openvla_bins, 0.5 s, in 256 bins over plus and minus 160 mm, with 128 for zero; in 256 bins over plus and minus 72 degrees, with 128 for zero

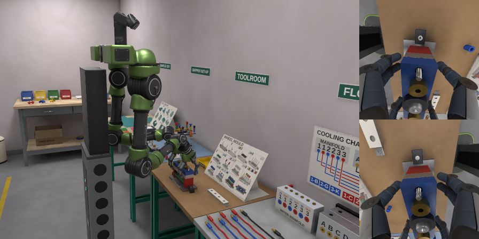R 52 329 1669, -2 97 24, -91 8 -42, 73, tips 0 -46 146, 12 44 146, -12 44 147. L -9 298 1796, -2 97 23, 91 -8 42, 72, tips 0 45 145, 12 -44 146, -12 -44 146. Base. Camera 1660, 2 -97 -24

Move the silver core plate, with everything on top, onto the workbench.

128 128 128 128 128 128 116 128 134 128 128 121 128 128 121 129 128 128 128 128 128 128 115 128 121 128 128 135 128 128 134 128 128 128 128
